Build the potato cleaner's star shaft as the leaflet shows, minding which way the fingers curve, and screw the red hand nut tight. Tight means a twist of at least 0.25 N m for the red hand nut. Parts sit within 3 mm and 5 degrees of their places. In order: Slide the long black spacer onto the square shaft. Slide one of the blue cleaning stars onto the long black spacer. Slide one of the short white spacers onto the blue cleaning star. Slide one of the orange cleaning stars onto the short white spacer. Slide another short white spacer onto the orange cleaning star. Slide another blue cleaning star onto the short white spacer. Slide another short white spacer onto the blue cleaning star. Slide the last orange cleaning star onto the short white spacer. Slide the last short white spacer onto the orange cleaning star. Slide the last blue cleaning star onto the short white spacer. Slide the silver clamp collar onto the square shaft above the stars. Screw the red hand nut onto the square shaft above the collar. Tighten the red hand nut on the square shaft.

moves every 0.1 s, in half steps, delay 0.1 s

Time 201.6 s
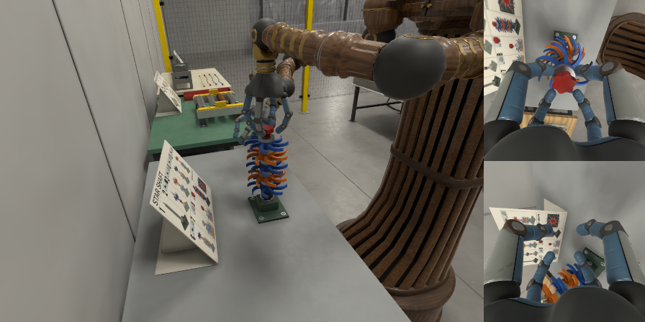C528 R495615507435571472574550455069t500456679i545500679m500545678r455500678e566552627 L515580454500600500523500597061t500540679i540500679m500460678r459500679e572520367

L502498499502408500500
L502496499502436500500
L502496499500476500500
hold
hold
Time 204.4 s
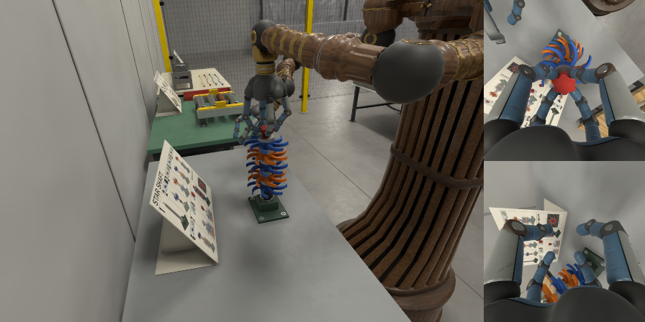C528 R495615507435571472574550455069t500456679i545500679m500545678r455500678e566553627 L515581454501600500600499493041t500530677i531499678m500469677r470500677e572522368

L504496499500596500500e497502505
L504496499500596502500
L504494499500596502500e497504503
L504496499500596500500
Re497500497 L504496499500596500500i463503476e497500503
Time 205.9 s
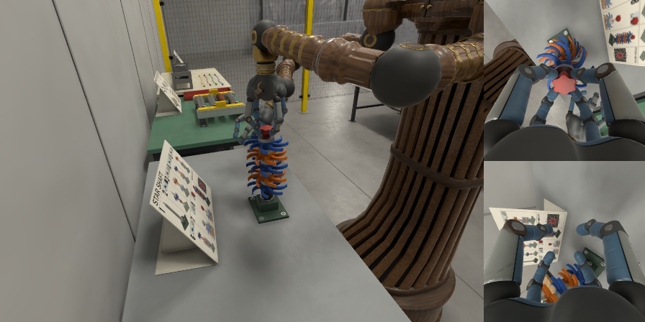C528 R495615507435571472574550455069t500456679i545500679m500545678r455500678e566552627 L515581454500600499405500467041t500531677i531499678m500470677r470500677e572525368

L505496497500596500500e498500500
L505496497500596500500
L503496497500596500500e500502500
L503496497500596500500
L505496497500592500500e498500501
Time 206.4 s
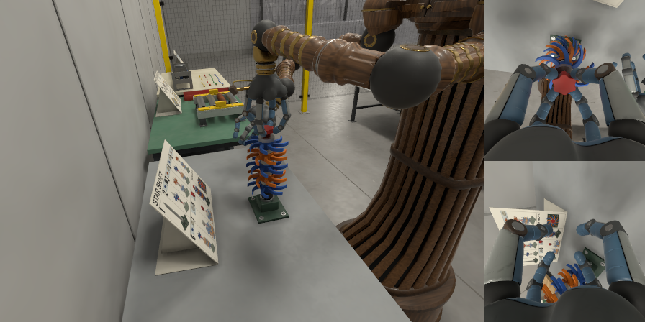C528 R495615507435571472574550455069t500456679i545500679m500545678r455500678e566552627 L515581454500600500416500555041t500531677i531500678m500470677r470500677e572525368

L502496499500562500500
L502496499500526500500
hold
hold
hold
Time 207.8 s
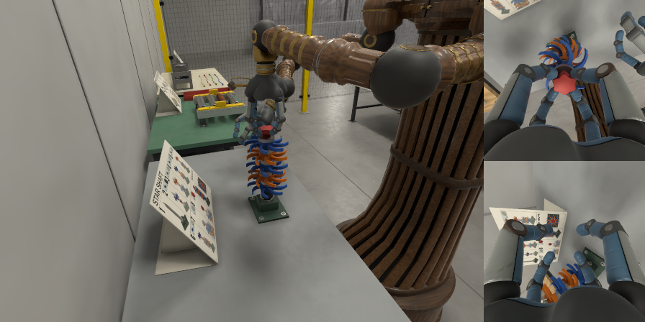C528 R495615507435571472574550455069t500456679i545500679m500545678r455500678e566552627 L515580454500600500441500581045t500532678i532500679m500468678r468500678e572525368

L504496499500490500500t500501499i501500499m500499499r499500499
L505498497500476500500t500502499i502500499m500499499r499500499
L503500497502446500500t500506500i506500500m500494500r494500500e500500500
L502500499502420500500t500507501i507500500m500493501
L502498499500408500500t500505501i505500501r495500501
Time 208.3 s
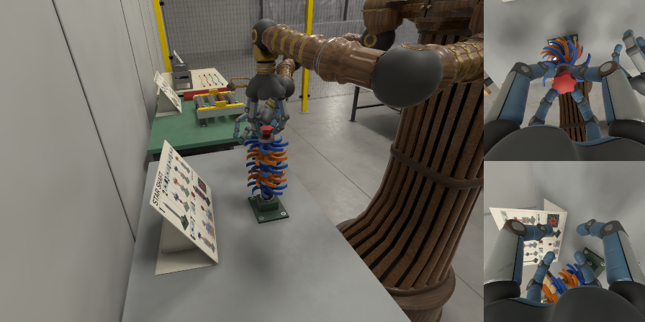C528 R495615507435571472574550455069t500456679i545500679m500545678r455500678e566552627 L515580454500600500415500553057t500539678i538500678m500462678r463500678e572524368

L504498499500406500500m500497501r497500501e497500503
L502498499500408500500
L502498499500408500500e497500503
L502500499500406500500
L502500499500406500500r499500500e497498503
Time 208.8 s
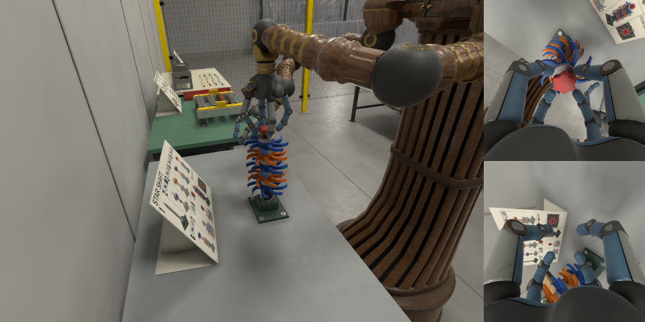C528 R495615507435571472574550455069t500456679i545500679m500545678r455500678e566552627 L515580454500600500406500467061t500541679i541500679m500460679r460500679e572525368

L504498499500408500500
L504498499500408500500e500494502
L502498499500406500500
L501496496500406500500
L502498499502408500500e500504500
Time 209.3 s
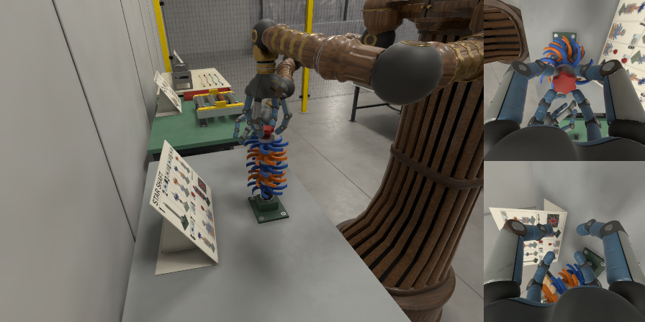C528 R495615507435571472574550455069t500456679i545500679m500545678r455500678e566552627 L515580454500600499467499406061t500541679i541500679m500460679r459500679e572524368

L502500499502408500500
L502498499500406500500e497494505
L502498499500406498500
L502498499500408500500e500500500
L504500499500408500500
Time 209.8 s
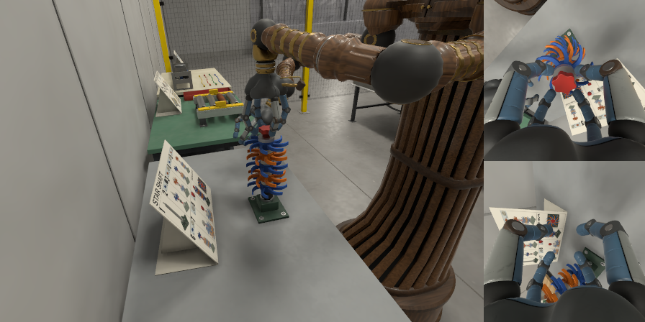C528 R495615507435571472574550455069t500456679i545500679m500545678r455500678e566552627 L515580454500600499552499415061t500541679i541500679m500460679r459500679e572523368

L504498499502432500500e500500500
L502498499502470500500
hold
hold
hold
hold
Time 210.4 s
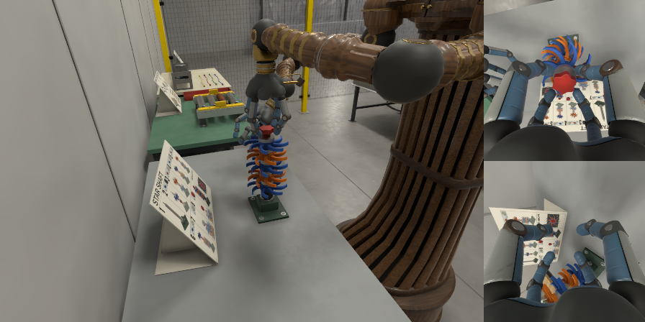C528 R495615507435571472574550455069t500456679i545500679m500545678r455500678e566552627 L515580454500600500576500435061t500541679i541500679m500460679r459500679e572522368

L502500499500500500500
hold
L504500499
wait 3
Lt500495500i494500500m500505500r506500500
L502498499500504500500t500489500i488500500m500511500r511500500
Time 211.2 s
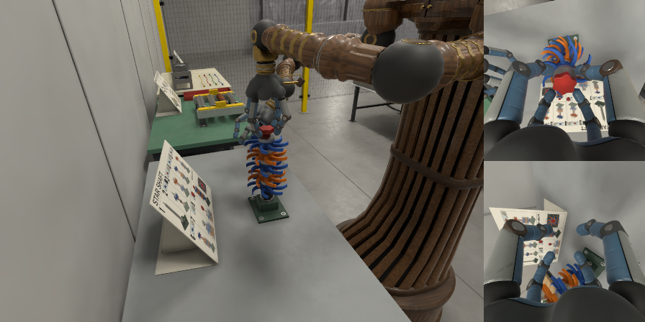C528 R495615507435571472574550455069t500456679i545500679m500545678r455500678e566552627 L515580454500600500576500435061t500540679i540500679m500460679r459500679e572523368

L502498499500512500500t500489500i488500500m500511500r512500500
L502498499500526500500t500495500i498500499m500504500r504500500
L502500499500554500500t500494496i489500494m500511494r511500494
L502500499500580500500t500483490i473501485m501526485r527499485e500504500
L502498499500590500500t500474484i462501476m502538475r539498475
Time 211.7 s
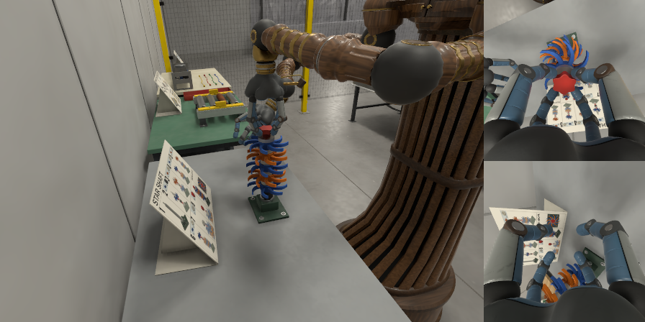C528 R495615507435571472574550455069t500456679i545500679m500545678r455500678e566552627 L515581454501600500552500415043t500531678i531499678m499468678r468501678e572523368

L502496499500594502500i463502476r538497475e500502500
L502496499500594502500
L502496499500594500500r537497476e497500505
L502494499500594500500i464503477
L504494499500594502500e500502500
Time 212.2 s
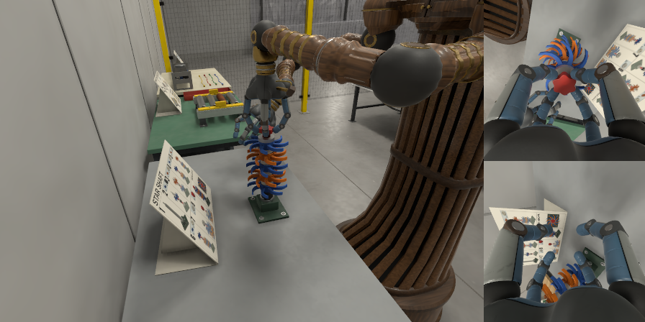C528 R495615507435571472574550455069t500456679i545500679m500545678r455500678e566552627 L515581454501600500467500406041t500530677i530499677m499469677r469501678e572524368

L504496499500594502500
L504496499500586500500e498502501
L504494499500568500500m504536477r537496476
L504494499500552500500
L504494499500540500500
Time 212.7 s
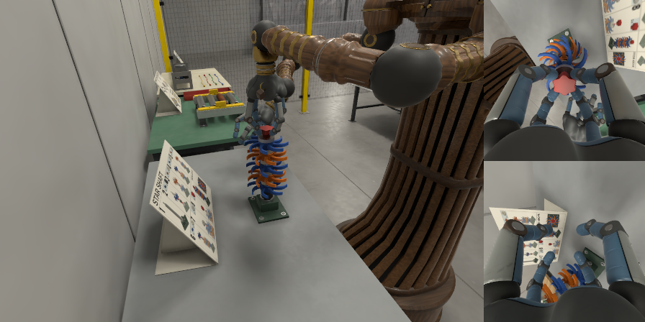C528 R495615507435571472574550455069t500456679i545500679m500545678r455500678e566552627 L515581454500600499411500454041t500530677i530498677m498469677r469502678e572525368

L504494501502530500500i465506478m507536477r538493476e498500501
Li466509478m510536477r539490475
Li466511478m512537477r539488475
Li466512478m513537476
Li466513478r538487475
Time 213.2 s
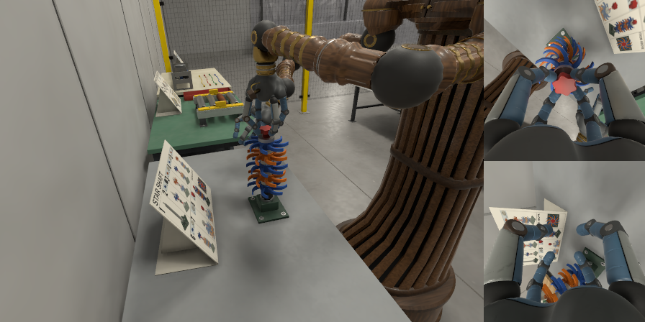C528 R495615507435571472574550455069t500456679i545500679m500545678r455500678e566552627 L515581454500600500406500467041t500530677i528495677m494469677r468505678e572525368

L504494501500506500500t500486493i479505489m507522489r523493488
Lt500499499i498501499m501502499r503499499
Lt500501500i501500500m500499500r499500500
Lt500501500i501500500m500499500
Lt500501500i501501500m500499500r499499500
Lt500501500i501501500m500498500r498499500
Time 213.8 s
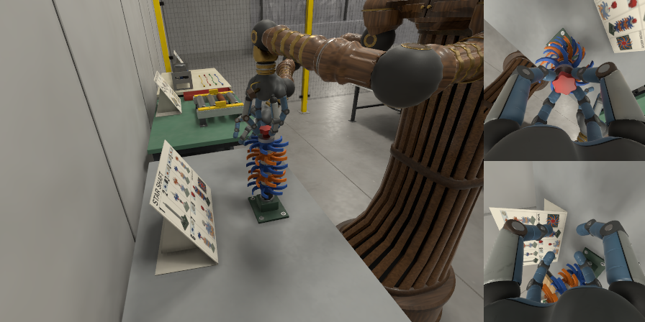C528 R495615507435571472574550455069t500456679i545500679m500545678r455500678e566552627 L515581454500600500405500469046t500533678i532494678m493467678r467506678e572524368

Lt500507500i508503500m503493500r493498500
Lt500508500i510505500m505493501r493496500
L502500499i508504501m505494501
Lt500502501r497497501
Li501501501m502498501
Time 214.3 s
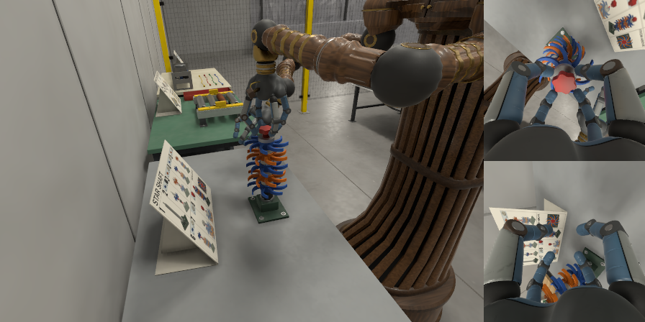C528 R495615507435571472574550455069t500456679i545500679m500545678r455500678e566552627 L515581454500600500405500470062t500542678i541499678m498460678r459502678e572524368

hold
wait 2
L502482499
L504466499
L506458499
L512458501501500502500e500478502
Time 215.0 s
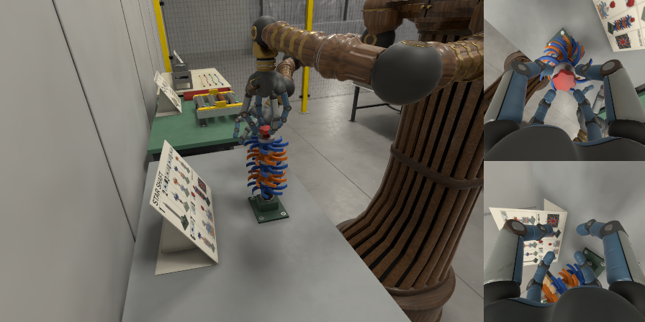C528 R495615507435571472574550455069t500456679i545500679m500545678r455500678e566552627 L515576454500600500405500470064t500542679i542500679m500459679r458501679e572522368

L534462506502500507500e509482488
L563470511503500511500e519492474
L594480519508500516500e531500458
L614488523511500521500
L618494524511500521500
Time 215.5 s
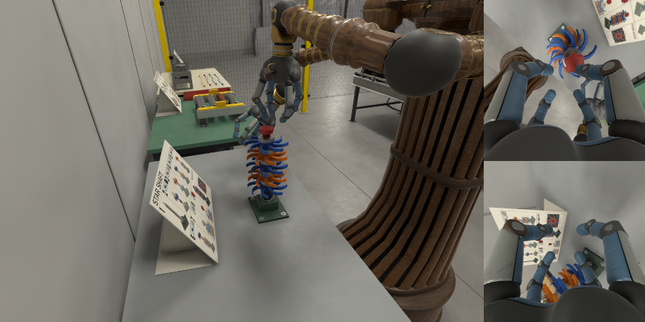C528 R495615507435571472574550455069t500456679i545500679m500545678r455500678e566552627 L531568458489599504405490469064t500542679i542500679m500459679r458501679e578519359

L605498523510500517500
L580500519508502510500e514508485
L555500511503502505500e506502491
L528500505e502500499
L510500502
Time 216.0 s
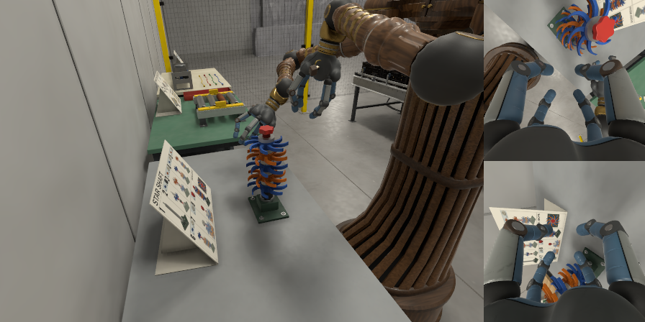C528 R495615507435571472574550455069t500456679i545500679m500545678r455500678e566552627 L552568463475596510407480469064t500542679i542500679m500459679r458500679e582520355

hold
L502496499
hold
hold
hold
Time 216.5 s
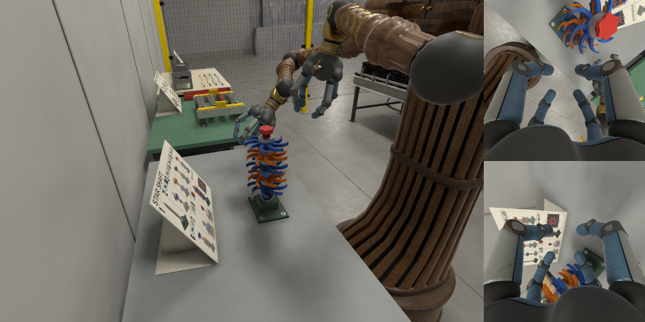C528 R495615507435571472574550455069t500456679i545500679m500545678r455500678e565553627 L552568463476597510407480469064t500542679i542500679m500459679r458500679e582520355

hold
hold
hold
hold
hold
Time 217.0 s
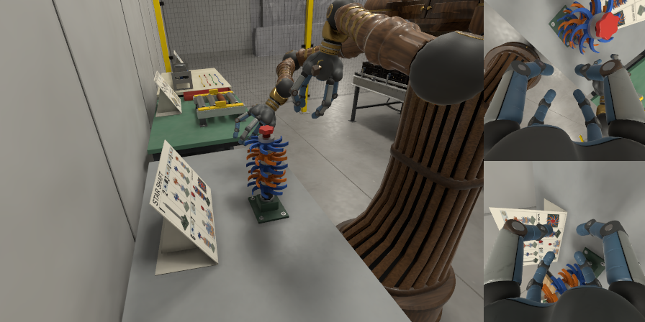C528 R495615507435571472574550455069t500456679i545500679m500545678r455500678e565553627 L552568463477597510407481469064t500542679i542500679m500459679r458500679e582520355

done
